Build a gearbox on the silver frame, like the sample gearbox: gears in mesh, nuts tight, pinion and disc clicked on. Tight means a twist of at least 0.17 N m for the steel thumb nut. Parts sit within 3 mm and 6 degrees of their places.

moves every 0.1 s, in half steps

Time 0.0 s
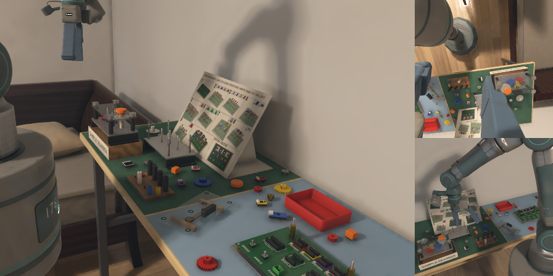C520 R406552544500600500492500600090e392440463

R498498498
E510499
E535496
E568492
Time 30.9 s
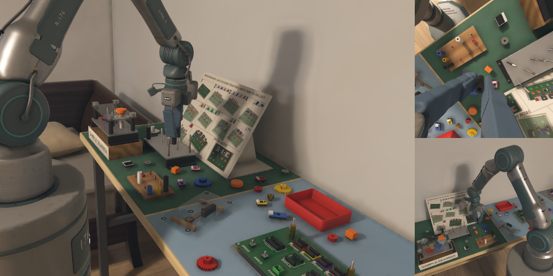C520 R482606540500600499529501596014e438475484

R545496622502478499500
R542498615502478499500
R537498604502482500500
R527498578504486499500
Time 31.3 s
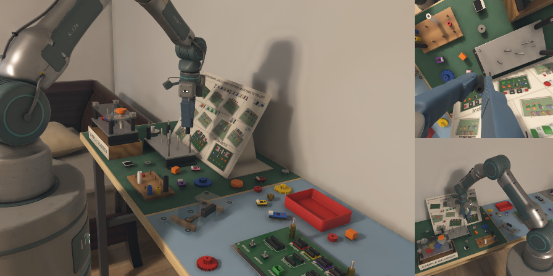C520 R490606561500600499516501599014e444487497

R518498550
R507496521504496497500
hold
hold
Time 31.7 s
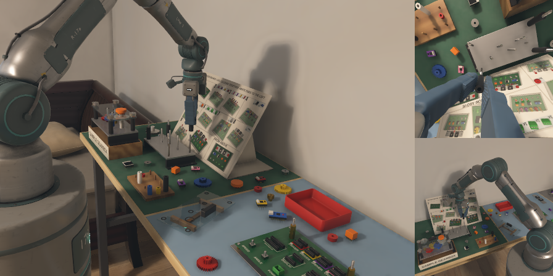C520 R493606568501600500512499599014e445491501

R500498498
hold
R498502498
R496504498498500498500
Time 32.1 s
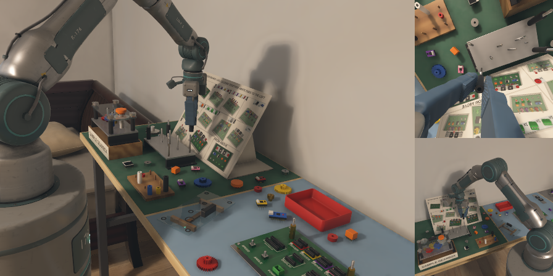C520 R493607568501600500512500599014e446491501

R494506499498500496500
R494506499
R496506496500500496500
R498508496
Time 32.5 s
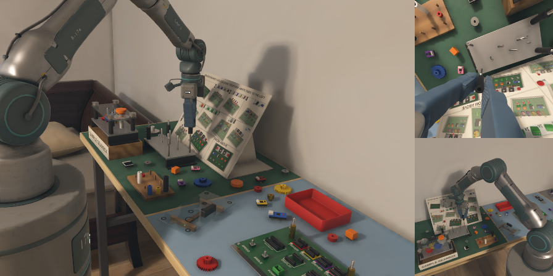C520 R492609568503600499512501599014e445492502

R498508498
R498508498
hold
hold
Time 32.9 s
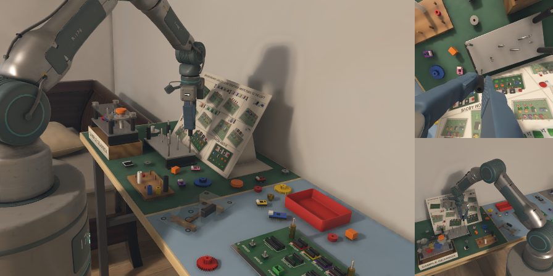C520 R492610568503600499512501599014e445493503

hold
R500510496
R500524496
R498538498
R498542498
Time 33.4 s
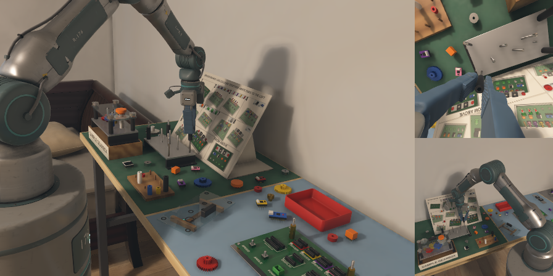C520 R492614568503600499512501599014e446495504

R498544498
R500540498502498500500
R500530496
R500518496
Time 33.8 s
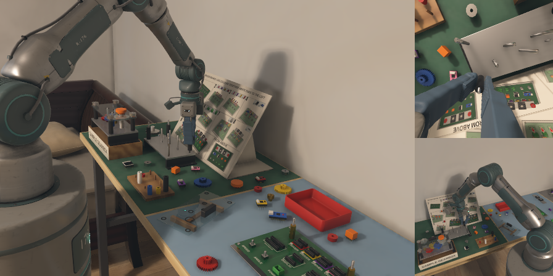C520 R492624568503600499511500599014e448499507

R498506498
hold
R498498498
hold
R498498498500500500514
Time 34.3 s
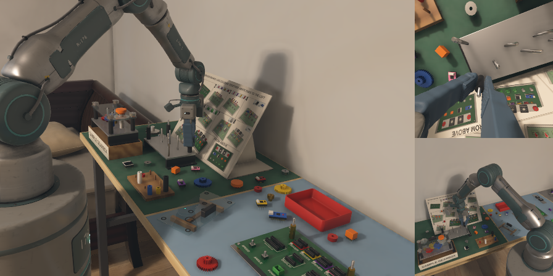C520 R492626568503600500511500599014e448500507

R498496498500500500507
hold
hold
hold
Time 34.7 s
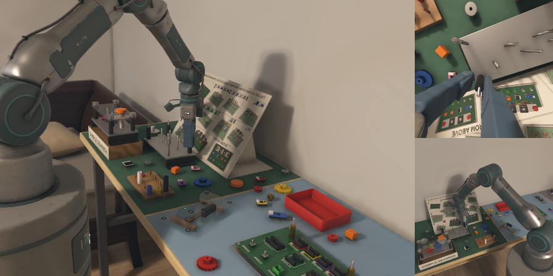C520 R492626568503600499511500599021e448500507

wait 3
R500494500
R500478500
R498458496
R495426489
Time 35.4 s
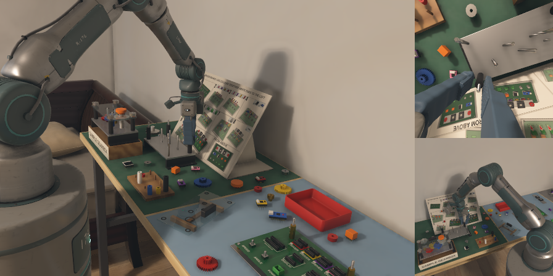C520 R492622568503600499511500599021e448498506

R493408473
R484438429
R476486390500502502500
R470520371
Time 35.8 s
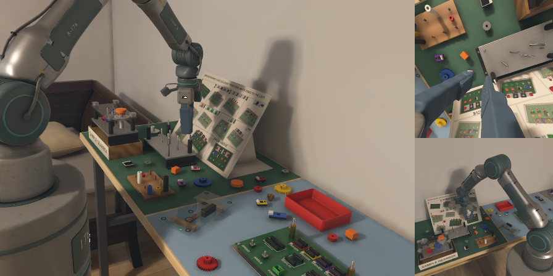C520 R489611555503600500512499599021e444485495

R469528369498500502500
R468530369498500502500
R469530369
R471528374498500502500
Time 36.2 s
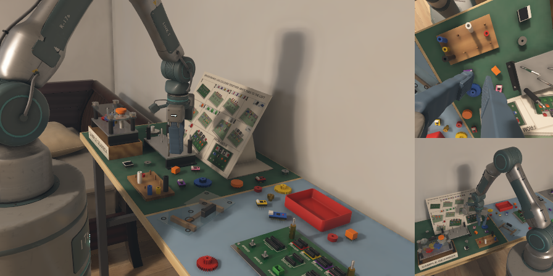C520 R484616531502600501512499599021e443477484

R474524386498500502500
R480518416498500502500
R486510445
R493504475
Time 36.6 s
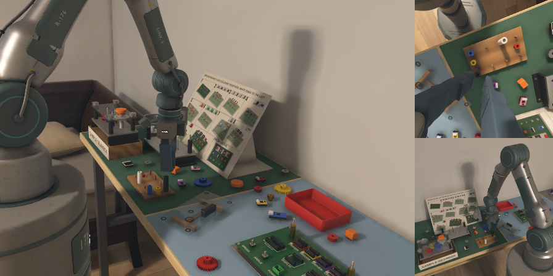C520 R479622510500600501512499599021e444474477

R497500490
hold
R498496498
hold
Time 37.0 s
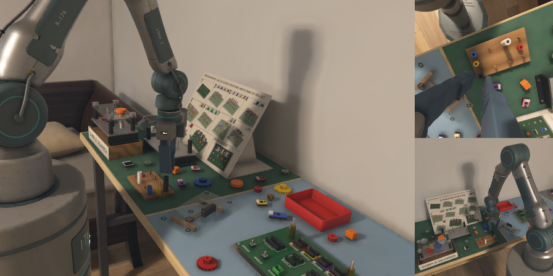C520 R479622509500600500512500599021e444474477

hold
R496508498
R492516501
R494524501
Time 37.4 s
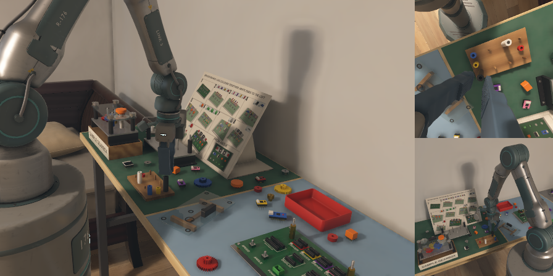C520 R478623509500600500512500599021e445475478

R496526500
R498526498
R498524498
R498522498
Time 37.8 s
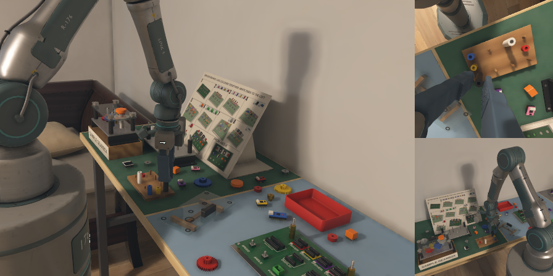C520 R478630509500600500512500599021e448479481

R500518498
hold
hold
hold
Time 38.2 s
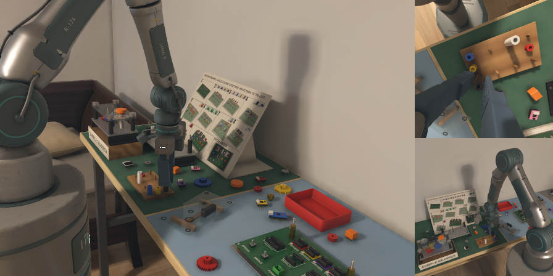C520 R478632509500600500512500599021e450480483

R498498498
R498498498500500500488
R498498496
R497498494
hold
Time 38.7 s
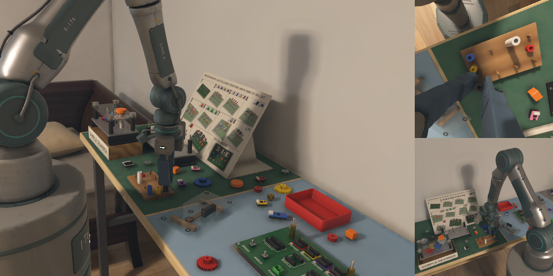C520 R477632509500600500512500599015e450480483

hold
hold
R500494498
R500482498
R498466498
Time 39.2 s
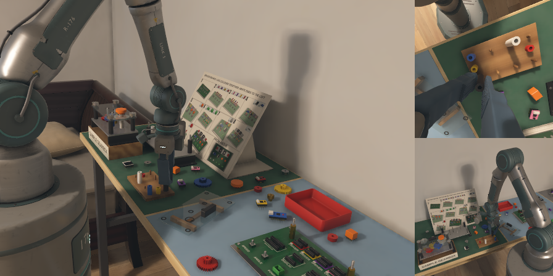C520 R478631508500600500512500599014e449479482

R498436500
R499410506
R498398532
R495408563500500502500
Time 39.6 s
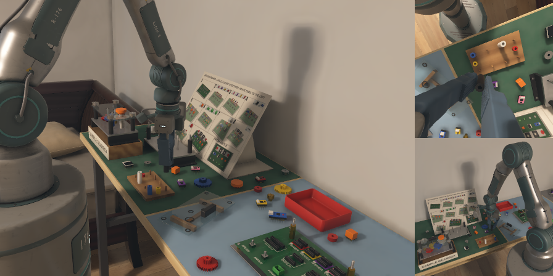C520 R478617510501600500512500599014e439471474

R493438595
R493468614
R492488624
R490494624
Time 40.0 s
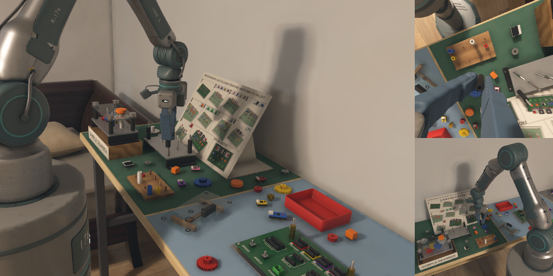C520 R477606534500600499512501599014e436473482

R491498616
R492498602
R495498575
R495498547
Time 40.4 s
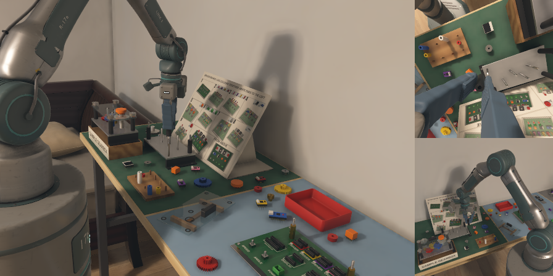C520 R476606555500600499512501599014e437480493

R496498521
hold
hold
hold
hold
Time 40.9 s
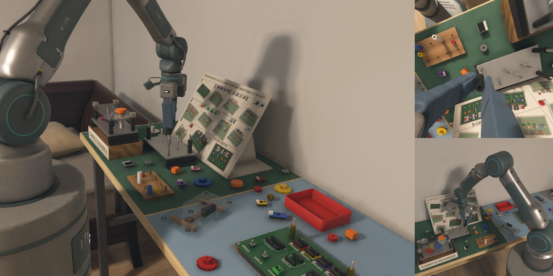C520 R475606558500600500512500599014e437481494

R498502498
R498506498500500498500
R498508498
R498506498502500498500
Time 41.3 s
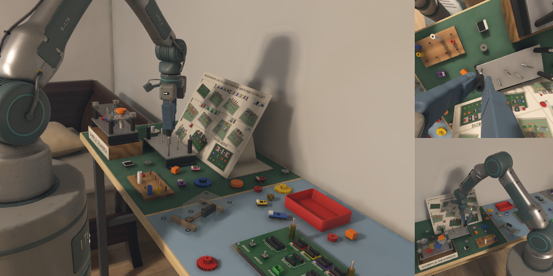C520 R475608558500600500512500599014e437482495

R498506498
R500506498
R500508498
R500508498
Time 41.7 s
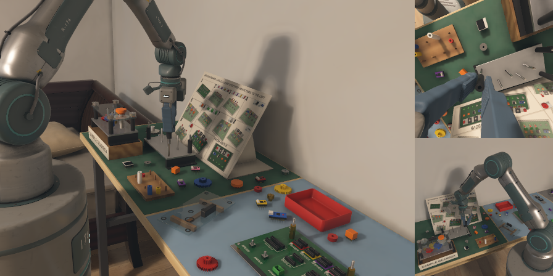C520 R475610558501600501512499599014e437482496

R498504498
hold
hold
R498510498
R498524498
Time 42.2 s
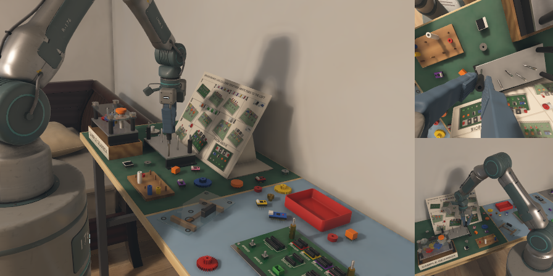C520 R475611558501600501512499599014e438483497

R498536498
R498542498
R498544498
R498542496
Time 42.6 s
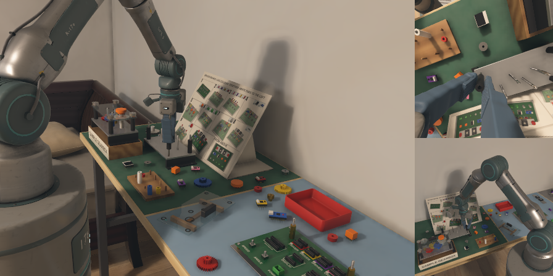C520 R475620558501600500512500599014e440488501

R498530498
R498520498
hold
hold
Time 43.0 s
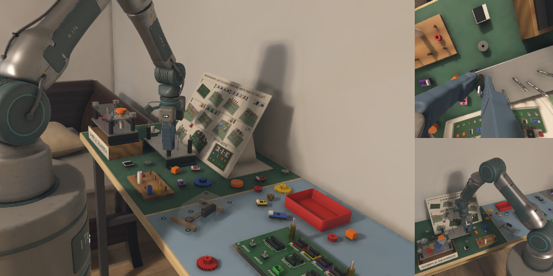C520 R475626558501600501512499599014e441490503

hold
R498498498500500500514
R500498498500500500505
hold
hold
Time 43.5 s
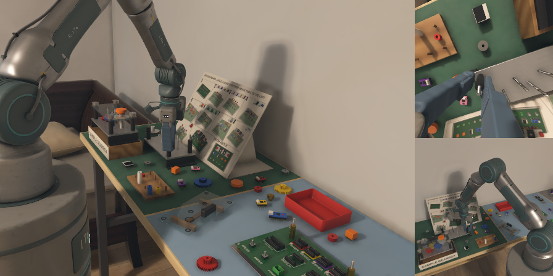C520 R475626558501600501512499599019e441490503

hold
R498496498
R498492498
R498480498
R498462498
R495430495
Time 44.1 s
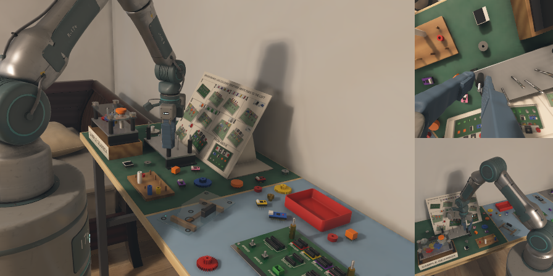C520 R475622558501600501512499599019e440488501

R490412483
R473444445500496500500
R459494406498492500500
R450528387498492500500
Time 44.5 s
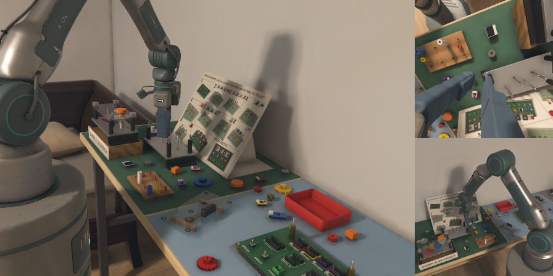C520 R472611551501600501510499599019e435478491

R448536386498492502500
R450536391498492502500
R456532402498492500500
R467522427498494500500
